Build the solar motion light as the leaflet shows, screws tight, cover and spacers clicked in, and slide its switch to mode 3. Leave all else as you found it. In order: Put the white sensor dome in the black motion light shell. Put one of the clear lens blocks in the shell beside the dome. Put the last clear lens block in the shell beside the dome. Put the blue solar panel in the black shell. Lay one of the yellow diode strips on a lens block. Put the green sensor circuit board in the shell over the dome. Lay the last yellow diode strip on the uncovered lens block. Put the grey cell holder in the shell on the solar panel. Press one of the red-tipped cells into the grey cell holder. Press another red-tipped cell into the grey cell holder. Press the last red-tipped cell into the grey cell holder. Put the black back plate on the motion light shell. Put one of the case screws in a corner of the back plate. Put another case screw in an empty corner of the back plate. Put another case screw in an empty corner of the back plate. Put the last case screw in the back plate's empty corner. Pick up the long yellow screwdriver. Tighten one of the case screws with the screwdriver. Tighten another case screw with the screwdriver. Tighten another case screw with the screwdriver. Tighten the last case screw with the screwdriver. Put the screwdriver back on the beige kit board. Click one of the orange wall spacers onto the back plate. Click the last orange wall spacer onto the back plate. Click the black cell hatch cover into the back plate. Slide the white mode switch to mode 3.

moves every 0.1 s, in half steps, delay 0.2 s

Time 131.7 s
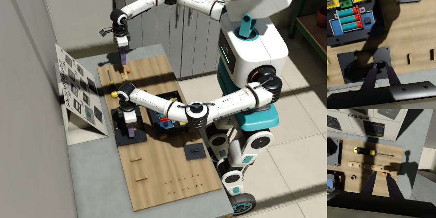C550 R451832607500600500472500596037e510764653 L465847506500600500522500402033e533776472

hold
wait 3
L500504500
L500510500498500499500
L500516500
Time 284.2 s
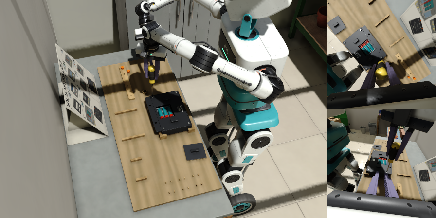C550 R492815583521564426404500472020e534777682 L489812558500600500402500522033e537731502

L500508500500596500500
L500508500500612500500
L498508499501614498500
L498508499501614498500
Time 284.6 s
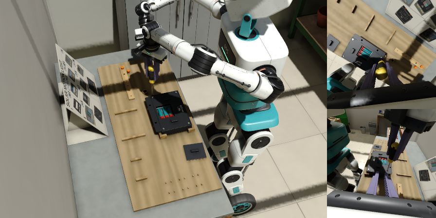C550 R492815583521564426404500472020e534777682 L489812558500600500416500554033e536733501

L500508500500614500500
L500508500500614500500
L498508499501612498500
L498508499501612498500
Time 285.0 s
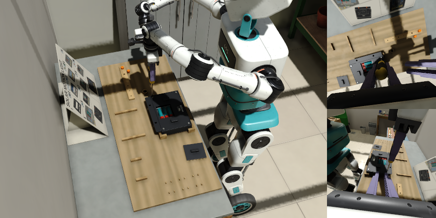C550 R492815583521564426404500472020e534777682 L489812558500600499497501600033e534738498

L500508500501614498500e494516495
L500508500500614500500
L500508500500614500500
L498508499501614498500
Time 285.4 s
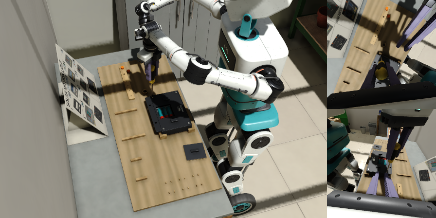C550 R492815583521564426404500472020e534777682 L489812558500600500573500569033e532742497

L498508499501614498500
L500508500500614500500
L500508500500614500500
L498508499501614498500
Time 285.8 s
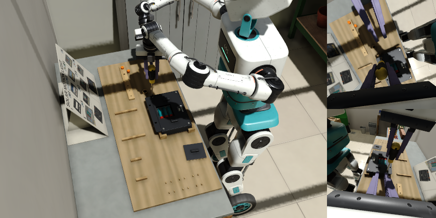C550 R492815583521564426404500472020e534777682 L489812558500600500600500500033e531746496

L498508499501614498500
L500508500500614500500
L500508500500614500500
L500508500500614500500e497510497
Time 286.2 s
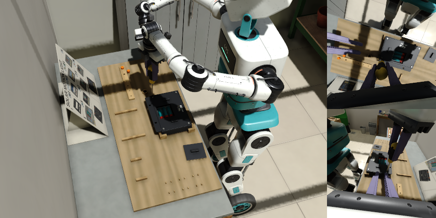C550 R492815583521564426404500472020e534777682 L489812558500600500557500418033e530749495

L500508500500606500500e497506500
L500508500500566500500
hold
L498508499501504498500
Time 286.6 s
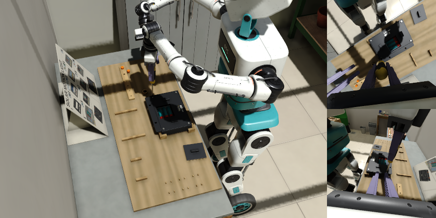C550 R492815583521564426404500472020e534777682 L489812558499600500488500401033e530751495

hold
hold
L500498500
L500490500500494500500
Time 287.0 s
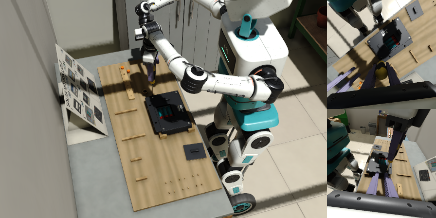C550 R492815583521564426404500472020e534777682 L489812558500600500479500402033e529751495

L500490500500454500500
L500496500500410500500
L500500500500392500500
L500500500500390500500
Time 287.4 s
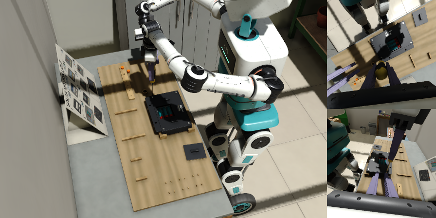C550 R492815583521564426404500472020e534777682 L489810558500600500503500400033e530750495

L500500500500390500500
L500500500500388500500
L500498500502388501500
L500498500502388501500e506482499
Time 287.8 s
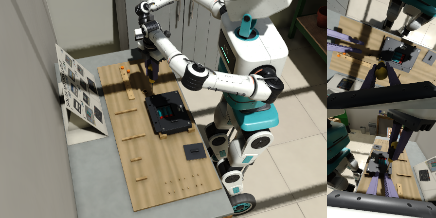C550 R492815583521564426404500472020e534777682 L489811558500600499577499436033e530748496

L501500498501388498500
L500500500501390498500
L500500500500390500500
L500500500500388500500
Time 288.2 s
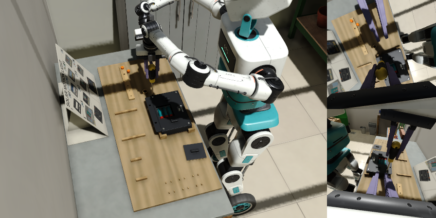C550 R492815583521564426404500472020e534777682 L489811558500600500599500517033e531745496

L500498500500388500500e508478506
L500500500500388500500
L502500501500390500500
L502500501500390500500
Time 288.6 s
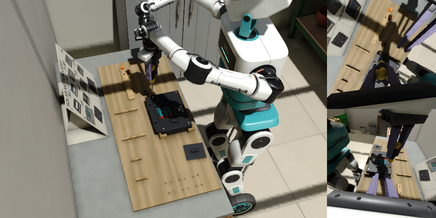C550 R492815583521564426404500472020e534777682 L489810558500600500552500586033e533742497

L500498500500388500500
L500500500498388499500
L500500500500388500500
L500498500500388500500e513474513
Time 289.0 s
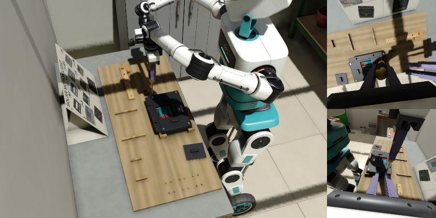C550 R492815583521564426404500472020e534777682 L489811558500600500469500595033e534738498

L500498500500390500500
L499500502500398500500
L500504500500436500500
L500506500500478500500
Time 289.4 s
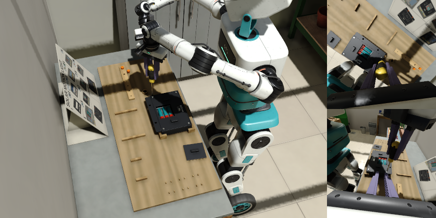C550 R492815583521564426404500472020e534777682 L489810558500600500413500549033e537733501

L500510500
L500510500
L500508500500500500500
hold
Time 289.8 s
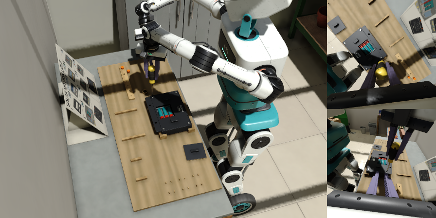C550 R492815583521564426404500472020e534777682 L489812558500600500402500522033e537732502

hold
L500508500500548500500
L500508500500596500500
L500508500500612500500
L498508499501614498500
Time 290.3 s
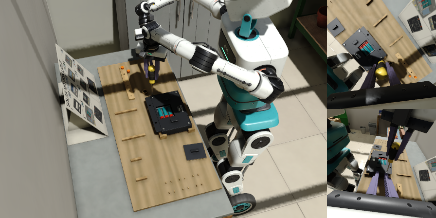C550 R492815583521564426404500472020e534777682 L489812558500600500406500535033e537732501

L498508499501614498500
L500508500500614500500
L500508500500614500500
L498508499501614498500e492518491
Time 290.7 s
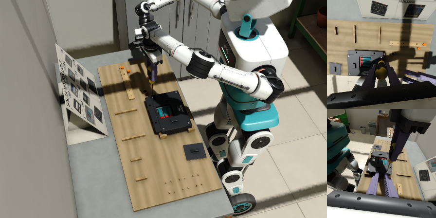C550 R492815583521564426404500472020e534777682 L489812558500600500465500594033e534738499

L500508497501614498500
L500508500500614500500
L500508500500614500500
L498508499501612498500
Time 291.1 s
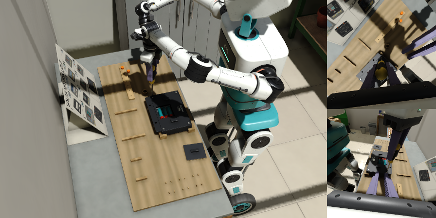C550 R492815583521564426404500472020e534777682 L489812558500600500548500588033e533741497

L498508499501612498500
L500508500500614500500
L500508500500614500500
L500508500500614500500
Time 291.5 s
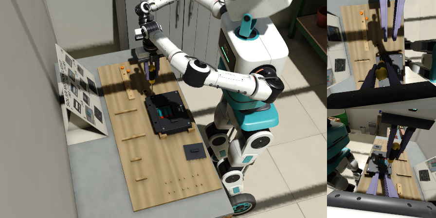C550 R492815583521564426404500472020e534777682 L489812558500600500595500532033e531745496

L498508499500614500500
L498508499501614498500e497512497
L498508499501614498500
L500508500500614500500
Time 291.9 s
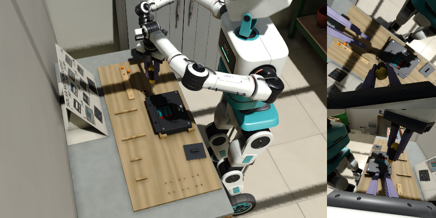C550 R492815583521564426404500472020e534777682 L489812558499600499580500440033e530749495

L500508500500614500500
L500508500500606500500
L500508500500566500500
hold
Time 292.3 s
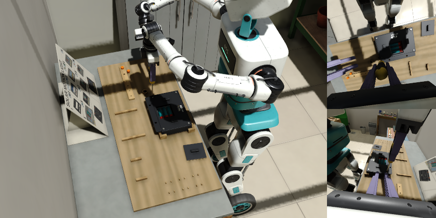C550 R492815583521564426404500472020e534777682 L489812558500600500507500400033e530751495

hold
hold
L500498500
L500490500500494500500
L498490499500454500500
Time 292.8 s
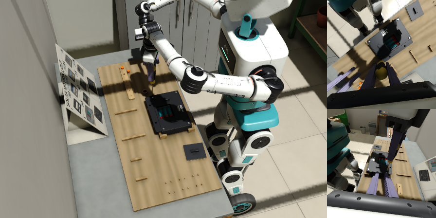C550 R492815583521564426404500472020e534777682 L489812558499600500479500402033e529752495

L500496500500410500500
L500500500500392500500
L500500500501390498500
L500500500501390498500e504482501
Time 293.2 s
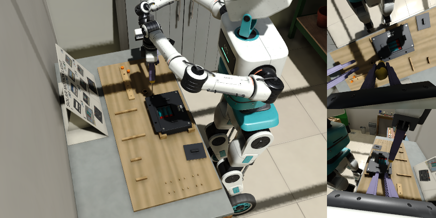C550 R492815583521564426404500472020e534777682 L489811558500600500514500401033e530750495

L500500500500390500500
L500498500499388502500
L500500500500388500500
L500500500500390500500
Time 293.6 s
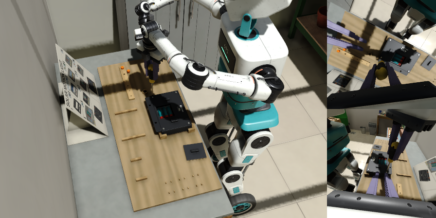C550 R492815583521564426404500472020e534777682 L489811558500600500584500445033e531747496

L500500500500388500500
L500498500502388501500
L501500498500390500500
L500500500500390500500e508480506
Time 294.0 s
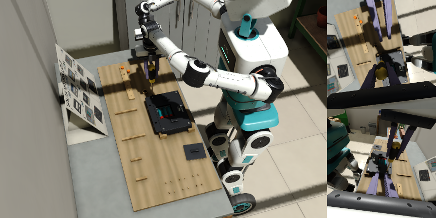C550 R492815583521564426404500472020e534777682 L489811558500600500596500528033e531744496

L502500501500388500500
L502498501500388500500
L500498500500388500500
L500500500500388500500
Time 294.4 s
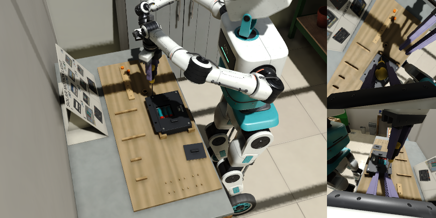C550 R492815583521564426404500472020e534777682 L489811558500600500542500591033e533740497

L500500500500390500500
L500498500500390500500e511476512
L500498500500388500500
L499500502500388500500
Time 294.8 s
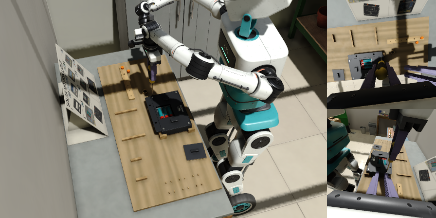C550 R492815583521564426404500472020e534777682 L489811558500600500459500591033e535737498

L500502500500396500500
L500502500500436500500
L500506500
L500508500
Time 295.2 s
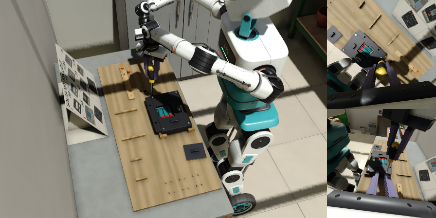C550 R492815583521564426404500472020e534777682 L489811558500600500405499531033e537732501

L500510500500500500500
hold
hold
hold
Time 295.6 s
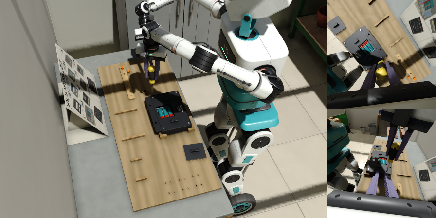C550 R492815583521564426404500472020e534777682 L489812558500600500402500522033e537732502

L500508500500548500500
L500508500500596500500
L498508499501612498500
L498508499501612498500
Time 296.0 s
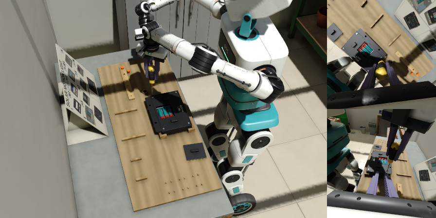C550 R492815583521564426404500472020e534777682 L489812558499600500411500545033e537733501

L500508500500612500500e492518491
L500508500500614500500
L500508500500614500500
L500508500500614500500
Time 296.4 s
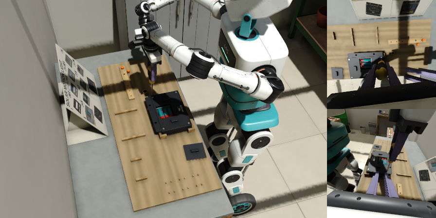C550 R492815583521564426404500472020e534777682 L489812558500600500475500597033e534737499

L498508499501614498500
L498508499501614498500
L501508498500614500500
L500508500500614500500
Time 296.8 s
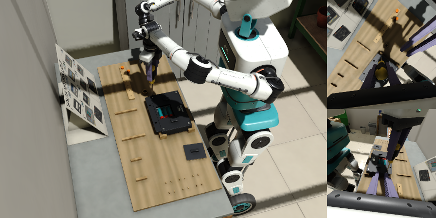C550 R492815583521564426404500472020e534777682 L489812558500600500557500582033e533742497

L498508499501614498500
L498508499501612498500e495514496
L500508500500612500500
L500508500500614500500
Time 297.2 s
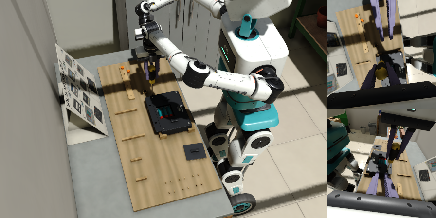C550 R492815583521564426404500472020e534777682 L489812558500600500599500511033e531746496

L500508500500614500500
L500508500500614500500
L500508500500614500500
L498508499500614500500
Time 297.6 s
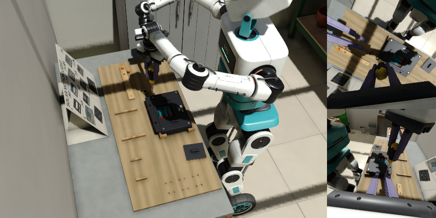C550 R492815583521564426404500472020e534777682 L489812558500600500574500432033e530748496

L498508499500614500500
L498508499500606500500
L500508500500566500500
hold
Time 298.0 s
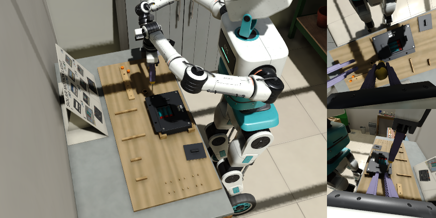C550 R492815583521564426404500472020e534777682 L489812558499600500507500400033e530751495

hold
hold
L497498500
L498490499500494500500
L500490500500454500500
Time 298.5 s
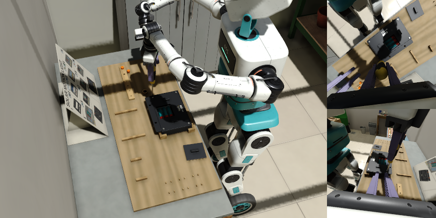C550 R492815583521564426404500472020e534777682 L489812558499600500479500402033e529752495

L500496500500412500500e503484503
L500500500500392500500
L500500500500388500500
L500500500501390498500
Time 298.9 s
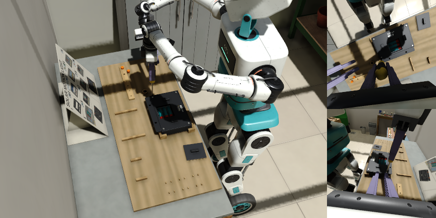C550 R492815583521564426404500472020e534777682 L489811558500600500514500401033e530750495

L500500500501390498500
L500500500500388500500
L500500500500388500500e507480501
L503498500500390500500
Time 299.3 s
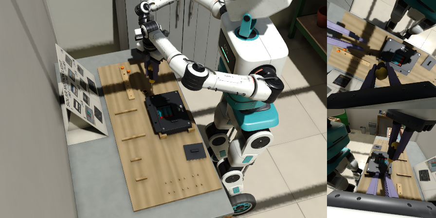C550 R492815583521564426404500472020e534777682 L489811558501600500584499445033e530748496

L502498501500390500500
L500500500500388500500
L500500500500388500500
L500500500500388500500
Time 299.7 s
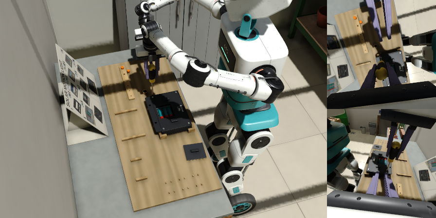C550 R492815583521564426404500472020e534777682 L489811558501600500596499527033e532744496

L500500500500388500500
L500500500500390500500
L502498501500390500500e510476510
L500500500500388500500
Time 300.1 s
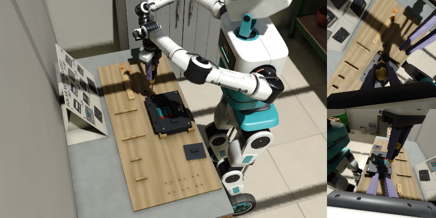C550 R492815583521564426404500472020e534777682 L489811558500600500542499591033e533741497

L500498500498388499500
L500498500498388499500
L500500500500388500500
L500500500500390500500
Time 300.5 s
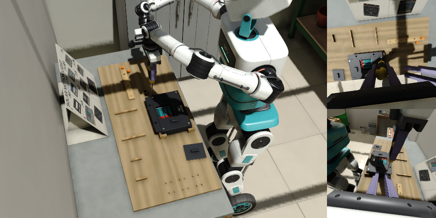C550 R492815583521564426404500472020e534777682 L489811558500600500469500595033e535736499

L500500500500398500500
L499502502500436500500
L500506500500478500500
L500510500
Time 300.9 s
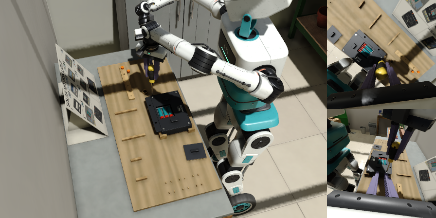C550 R492815583521564426404500472020e534777682 L489811558500600501405500531033e537732501

L500510500
L500508500500500500500
hold
hold
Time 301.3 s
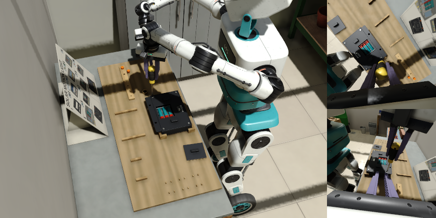C550 R492815583521564426404500472020e534777682 L489812558500600500402500522033e537732502

L500508500500530500500
L500508500500560500500
L500508500500568500500
L500508500500570500500e494510492
